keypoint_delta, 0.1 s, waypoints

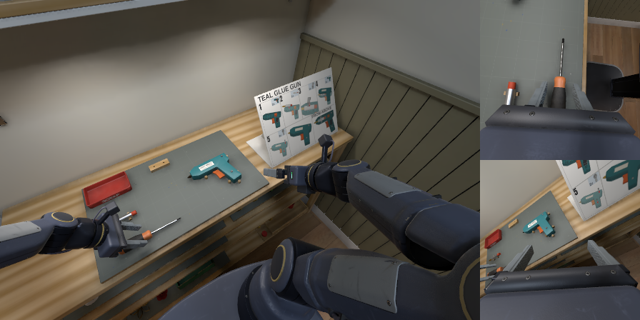R 132 490 374, -41 67 61, 91 34 24, 110. L -311 638 242, 44 85 29, 55 0 -83, 50. Base. Camera 1488, 0 76 65, 100 0 0

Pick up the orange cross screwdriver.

R501500500 L509517506501501500501501500 B500500500
